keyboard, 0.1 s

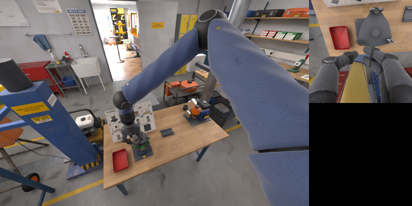R -140 635 367, 0 100 0, 97 0 22, 12, tips 0 -18 176, 15 16 178, -15 17 178. Base. Camera 884, 0 63 77, 100 0 0

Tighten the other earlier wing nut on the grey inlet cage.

> x1
